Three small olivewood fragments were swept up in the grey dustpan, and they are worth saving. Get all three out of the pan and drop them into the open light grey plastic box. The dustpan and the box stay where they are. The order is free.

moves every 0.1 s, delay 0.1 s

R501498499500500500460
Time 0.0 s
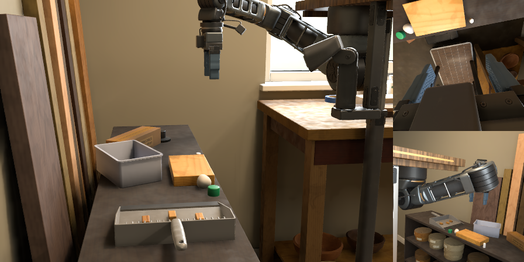C514 R510538590500600500486500599094e574497651

R501499496500500500460
R501501490500500500460
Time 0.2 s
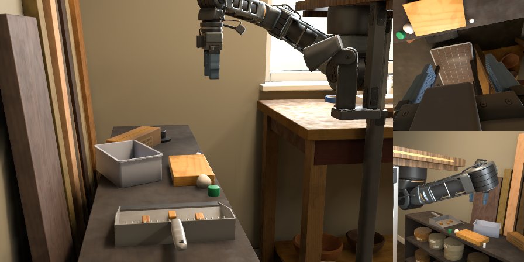C514 R510538590500600500486500599094e574497651

R500505478
R499509464500500500466
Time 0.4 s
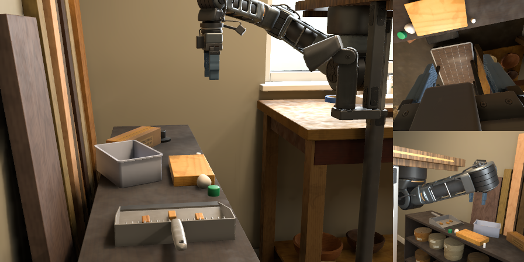C514 R510539587500600500486500599082e573497651

R498512453
R498514448
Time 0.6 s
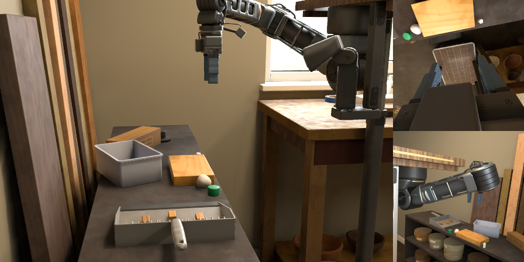C514 R509542579500600500486500599064e568496649

R497515446e461493474
R497515444
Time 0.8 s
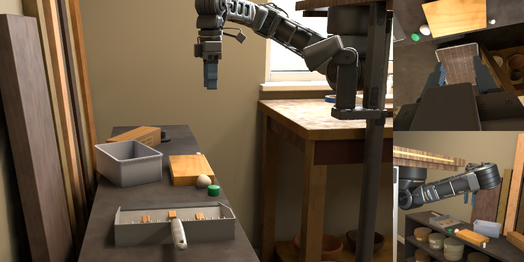C514 R509545568500600500486500599052e560496644

R497515444e454508468
R497516445e452519467
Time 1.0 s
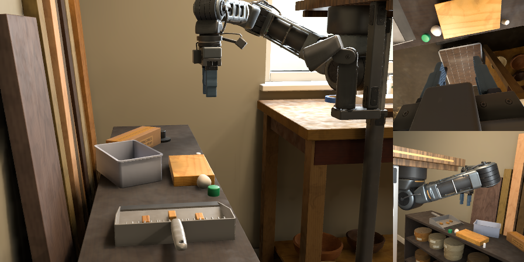C514 R508549556500600500486500599052e552494638

R497518445e455515463
R498517446
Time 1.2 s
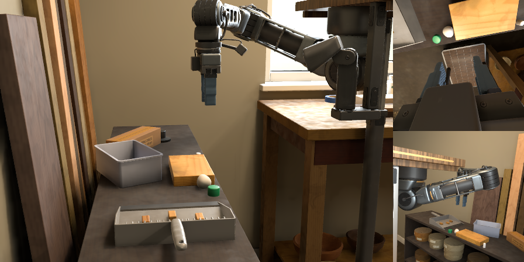C514 R507553545500600500486500599052e541498631

R498518446
R498518446
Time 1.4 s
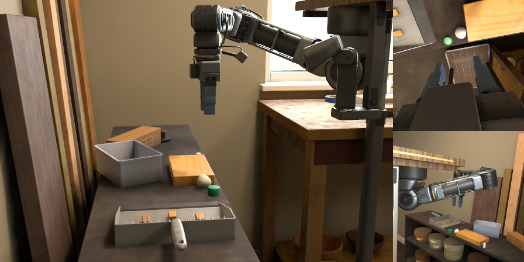C514 R507557533500600500486500599052e533499622

R497519446
R497520447
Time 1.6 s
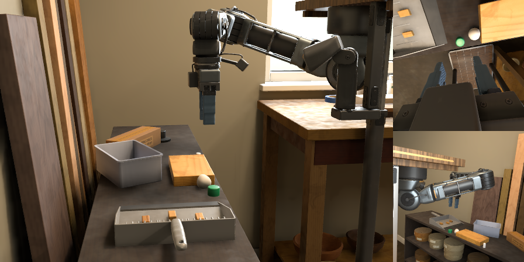C514 R506561522500600500486500599052e526500613

R498521448500499500500
R498523449
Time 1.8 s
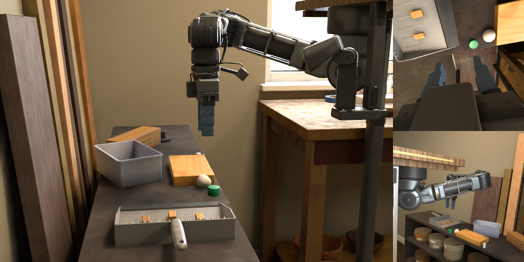C514 R505565511500600500486500599052e520502602

R497525450
R498527453
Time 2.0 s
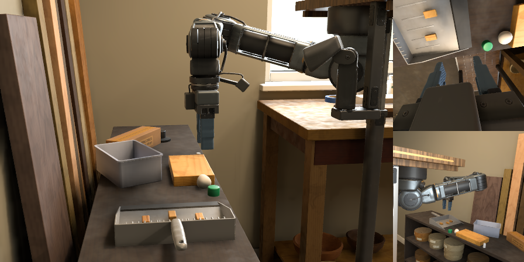C514 R505571500501600501485499599052e515505592

R499529459
R499528469
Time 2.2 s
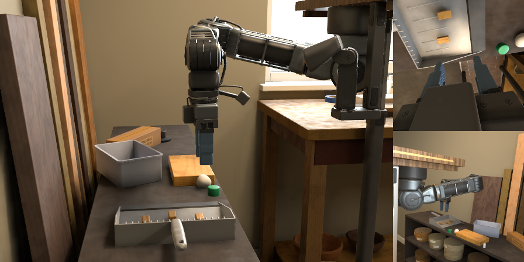C514 R504577490501600501485499599052e511509582

R499523481
R500516491
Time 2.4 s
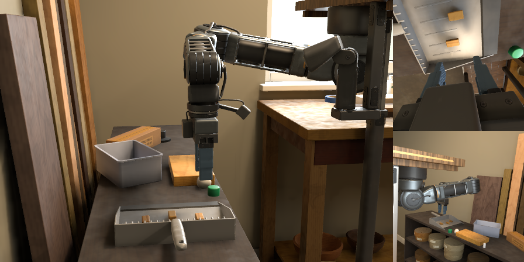C514 R504583484501600501486500599052e509513574

R500509498
hold
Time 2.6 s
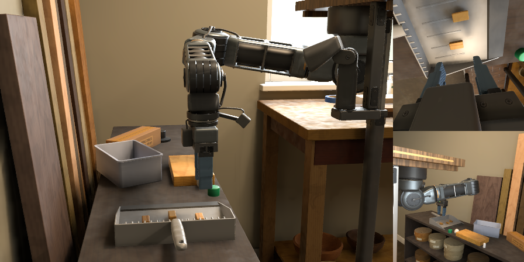C514 R504586483500600500485500599052e508515572

hold
hold
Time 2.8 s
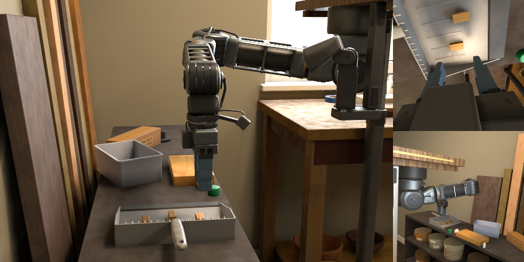C514 R503587482500600500485500599052e508516572

R501498500
hold
R502496500
R502496501
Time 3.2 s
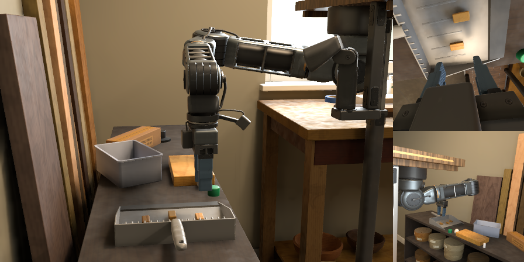C514 R504587482500600500485500599052e508516572

hold
hold
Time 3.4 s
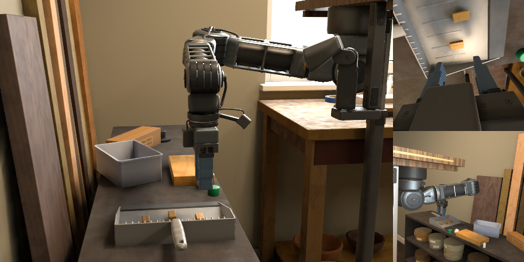C514 R504586482500600500485500599052e508515572

hold
R499503500
R497509499
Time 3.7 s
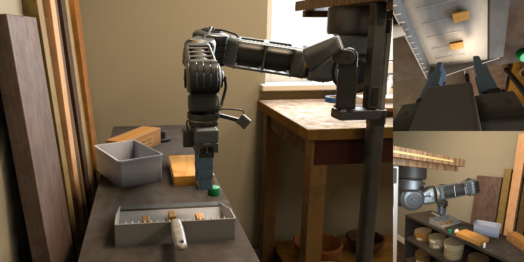C514 R504586483500600500485500599052e508515572

R496519498
R496526498
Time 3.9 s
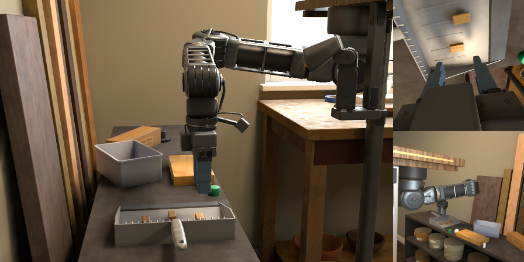C514 R503589482500600500486500599052e508517572

R497529499
R498528500
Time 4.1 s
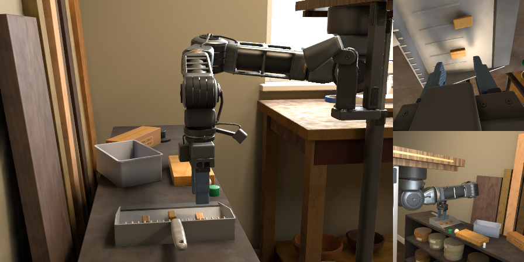C514 R502596482501600500485500599052e508520571

R499523501500500501500
R501518500500500501460
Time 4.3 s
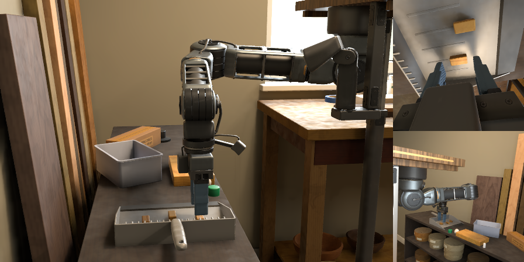C514 R501602482500600500485500599052e507524570

R501511500500500501460
R501507501500500500460
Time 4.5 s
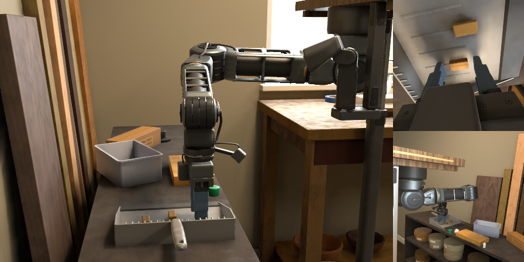C514 R501605481500600500485500599052e507526569

hold
R501499500500500500460
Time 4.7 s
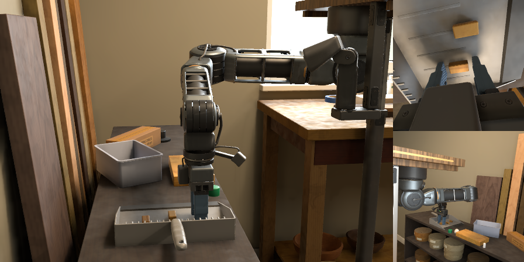C514 R501607482500600500485500599044e507527569

R501498500500500500461
hold
